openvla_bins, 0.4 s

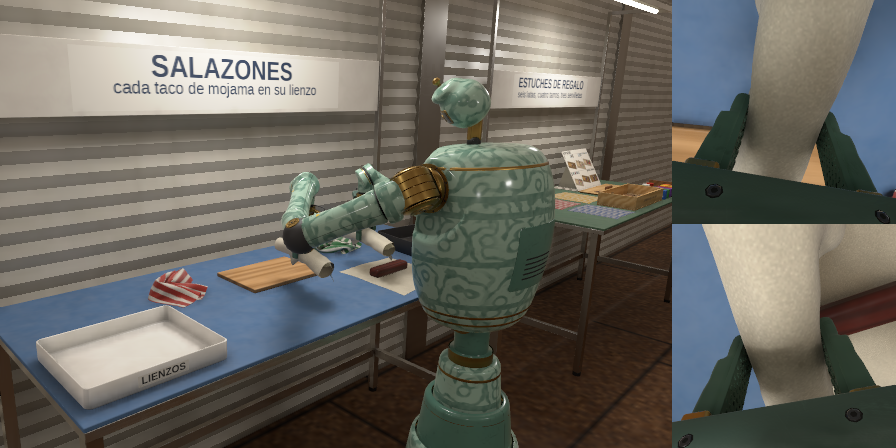R 103 41 1967, -2 97 23, 79 -13 60, 50. L -101 90 1742, -3 97 24, -79 13 -60, 50. Base. Camera 643, 2 -97 -24

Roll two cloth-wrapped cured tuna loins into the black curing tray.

128 128 128 128 128 128 107 128 128 128 128 128 128 107 128 120 128
